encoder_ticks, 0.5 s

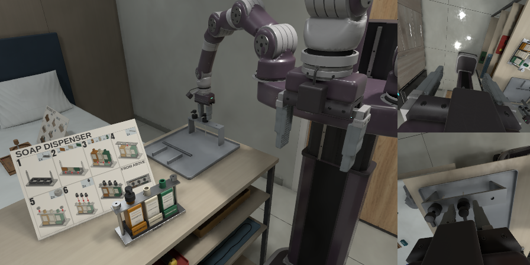R joints 106 61 31 60 0 28 73, -67 -625 133, 0 0 -100, -1 100 0, 42. L joints -9 26 0 99 0 55 9, 467 122 464, 0 0 -100, 0 -100 0, 94. Torso joints 921. Base. Camera 854 261 692, -62 -64 -45, -70 71 -4
3257,2743,2402,2731,2043,2365,2884,42,1945,2341,2054,3172,2049,2675,2150,94,921,0,0,2048

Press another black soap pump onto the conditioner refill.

3258,2740,2403,2734,2046,2363,2880,0,1945,2341,2053,3171,2049,2675,2150,94,921,0,0,2048
